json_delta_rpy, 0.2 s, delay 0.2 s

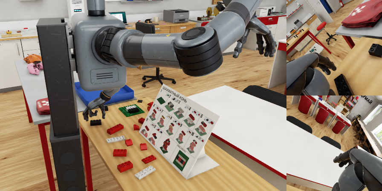R 553 -243 533, 1 0 -100, 100 0 1, 96, tips 17 -13 122, 29 106 123, 6 107 125, -18 107 121. L 47 340 48, -1 0 -100, 99 -10 -1, 77, tips 17 -1 123, 28 -94 125, 6 -94 124, -13 -40 66. Base. Camera -75 -977 760, 27 87 -40, 96 -30 0

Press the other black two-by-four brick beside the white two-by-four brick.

{"left": {"position": {"x": 0.1, "y": 0.5, "z": -6.0}, "grip": 0.64, "thumb": {"thumb_x": 0.0, "thumb_y": -2.7, "thumb_z": 0.0}, "index": {"index_x": -0.3, "index_y": 2.9, "index_z": 0.0}, "middle": {"middle_x": 0.0, "middle_y": 2.9, "middle_z": 0.0}}}
